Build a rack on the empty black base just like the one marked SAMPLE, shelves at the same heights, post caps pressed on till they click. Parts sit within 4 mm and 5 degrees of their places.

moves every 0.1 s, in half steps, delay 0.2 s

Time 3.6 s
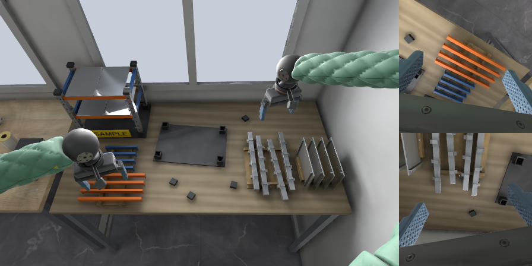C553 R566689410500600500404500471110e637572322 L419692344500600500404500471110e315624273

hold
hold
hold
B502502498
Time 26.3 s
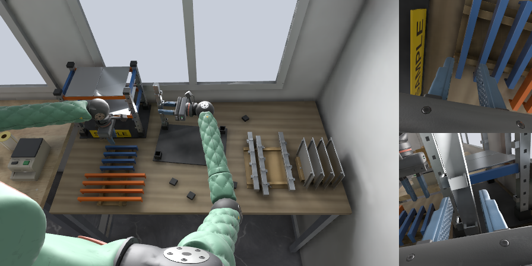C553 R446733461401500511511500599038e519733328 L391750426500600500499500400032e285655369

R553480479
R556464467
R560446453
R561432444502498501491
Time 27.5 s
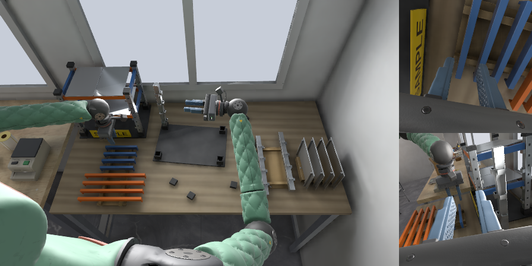C553 R481701434401500512512500599029e549734305 L391750426500600500499500400032e285655369

R563424438
R558426442
R550438451e530486486
R536452461e519490493
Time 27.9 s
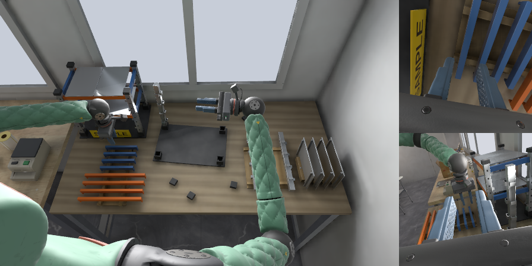C553 R494685421401500512512500599029e560730296 L391750426500600500499500400032e285655369

R521472478
R505490492
hold
hold
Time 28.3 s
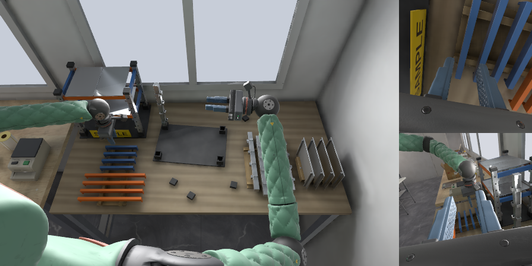C553 R501677415401500511511500599029e564729294 L391750426500600500499500400032e285655369

R499496497
hold
R498496496
hold
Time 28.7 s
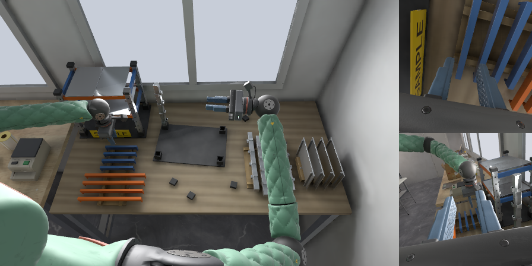C553 R501677415401500511511500599029e564729294 L391750426500600500499500400032e285655369

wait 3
R500496496499500502500
R502494494496502507500
R504492493493504512500e495504497
R506490494490506515500e498504489
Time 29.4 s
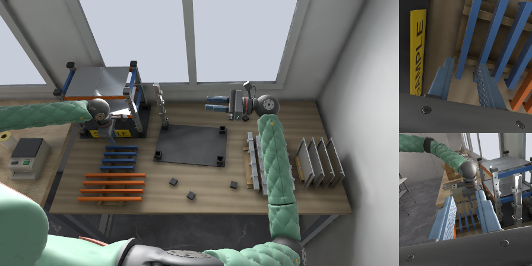C553 R501677415401499511511501599029e563730293 L391750426500600500499500400032e285655369

R510486492485508519500e498508485
R513486491482510524500e493512477
R518486490479510529500e493514470
R524486492476512534500e495512464
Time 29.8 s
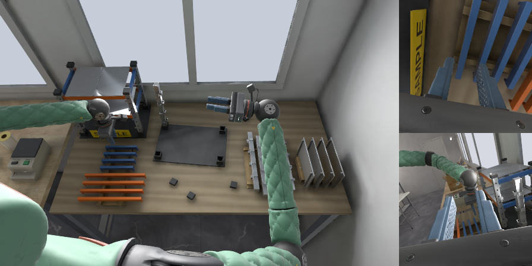C553 R502675414402488517516512598029e563732287 L391750426500600500499500400032e285655369

R531488491471512538500e494514456
R539488491468512544500e492516452
R546492491466514547500e493516448
R555498492462514549500e492514441
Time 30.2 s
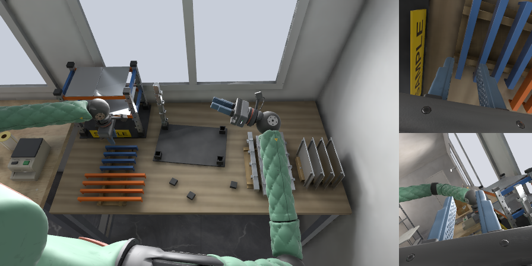C553 R508672412410468529518535592029e563734276 L391750426500600500499500400032e285655369

R564504493458514552500e491510440
R571514493456514555500e491510435
R575524493455512557500e492508434
R581536492451512559500e492506431
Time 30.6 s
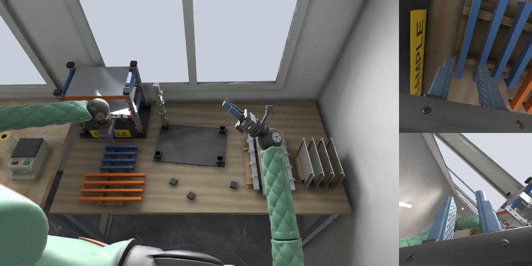C553 R520673411430450550508565576029e563736260 L391750426500600500499500400032e285655369

R586546488449512562500e492502426
R583558484449512562500e492500426
R582570479449512562500e492496426
R578580474449512562500e494492427
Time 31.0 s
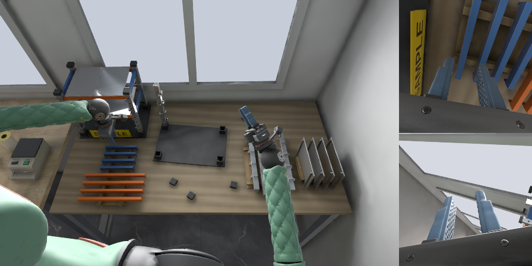C553 R538682410458448574479585548029e562736242 L391750426500600500499500400032e285655369

R572592468449512562500e494488427
R562594461452512562500e495486433
R557604455450512561500
R548604447451512559500
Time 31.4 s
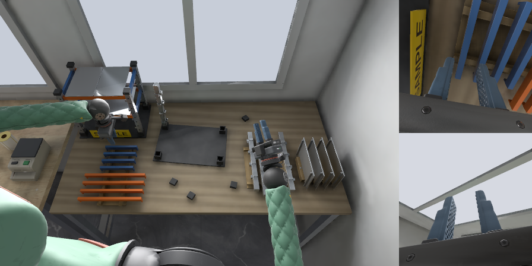C553 R554700404485466593444580520029e561733225 L391750426500600500499500400032e285655369

R536600443454512554500
R527598439455512552500
R519590436458510547500
R510582435462510542500e500480455
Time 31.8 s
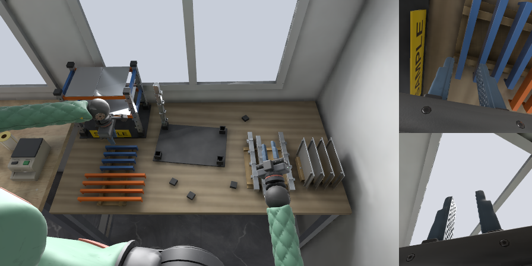C553 R563722393501497600415553502029e560728209 L391750426500600500499500400032e285655370

R505574437465510540500e497484460
R500566441468508536500e498484466
R497558441471506531500e502482471
R495546447474506526500e503484476
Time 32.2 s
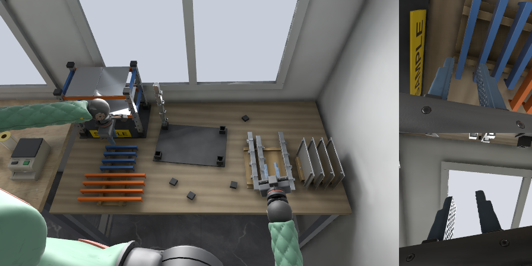C553 R565740379504525597403524498029e559723199 L391750426500600500499500400032e285656370

R493538455479506522500e503488483
R493530462482504517500e503490488
R494520472487504513500e502494494
R495510482493502507500e503498499
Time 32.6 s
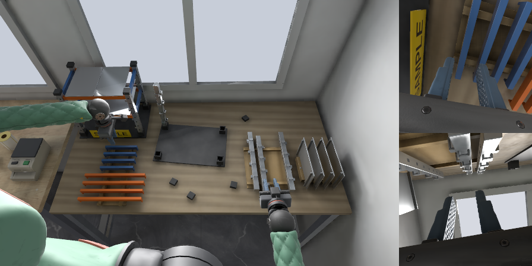C553 R564750369502542591400505500029e559720192 L391750426500600500499500400032e285656370

R496504491496500502500e502502504
Re502504508
hold
hold
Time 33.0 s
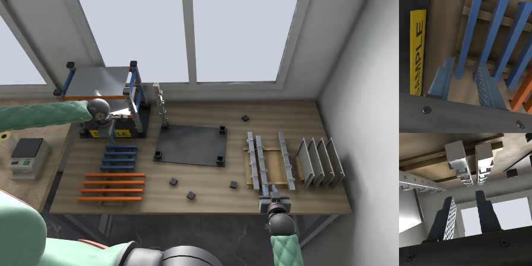C553 R564753366501547588400500501029e559719191 L391750426500600500499500400032e285656370

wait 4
R498498499
hold
hold
R500498500502500501500
R499510509512500500500
R499524516521500501500
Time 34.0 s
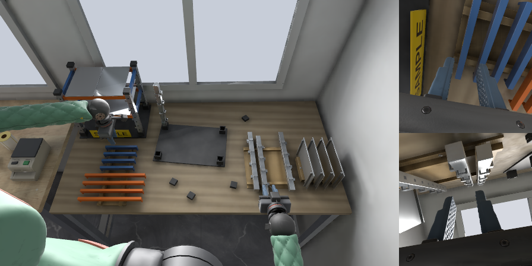C553 R564753366501547588400500501029e559719191 L391750426500600500499500400032e285656370

R499536521526502500500
R499542521529502499500
R498544515522500499500
R499540509512500500500
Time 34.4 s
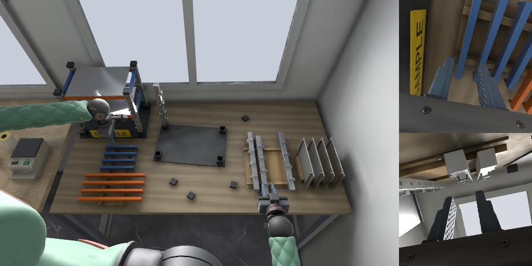C553 R563759370501534594400500502029e555723194 L391750426500600500499500400032e285656370

R501534503504500500500
R499526497
R499512497
hold
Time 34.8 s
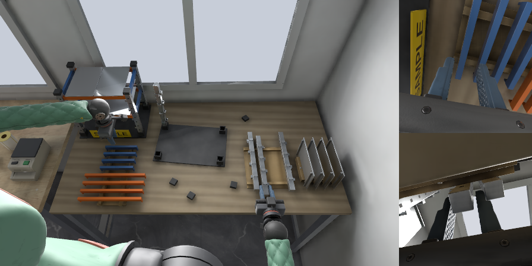C553 R564768372501526597400499502029e556724196 L391750426500600500499500400032e285656370

R498500499
R499498497500500500471
R499498497
hold
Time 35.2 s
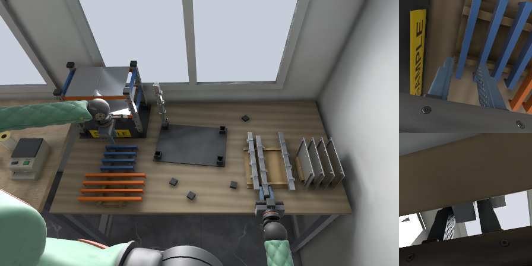C553 R564769372501526597400499501029e556724196 L391750426500600500499500400032e285656370

hold
R498494499
R498476499498500499500
R498454499496500500500
R498428499493500500500
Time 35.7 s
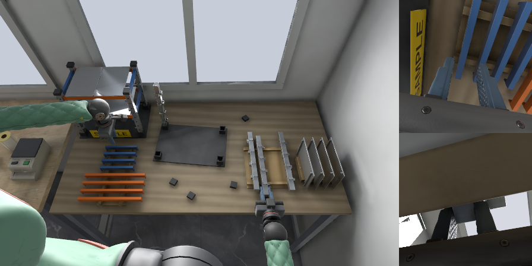C553 R563768372501526596400499502022e556724196 L391750426500600500499500400032e285656370

R497420498496500500500
R497442498498500499500
hold
hold
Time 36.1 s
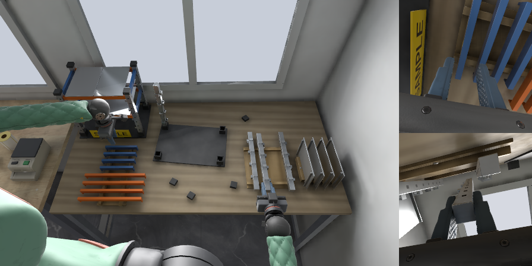C553 R563755372501532595400500501022e556723194 L391750426500600500499500400032e285656370

R500496500
hold
hold
R487456506502500501500
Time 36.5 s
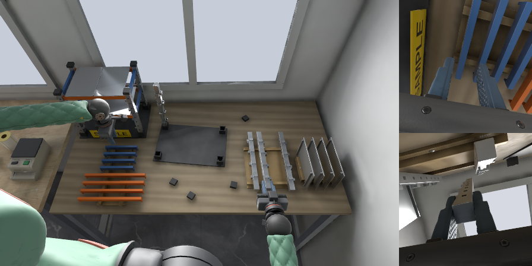C553 R563754372501533594400500501022e556723194 L391750426500600500499500400032e285656370

R473418513497500501500
R461400520493500500500
R453404525491500499500
R450402527484502499500
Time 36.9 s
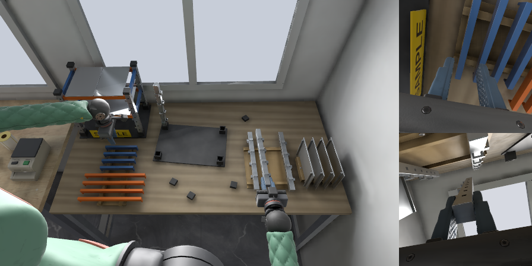C553 R560744374501536593400500502022e554726197 L391750426500600500499500400032e285656370

R449404529478502501500
R450408527476502501500
R447408528473500502500
R448410526473500502500
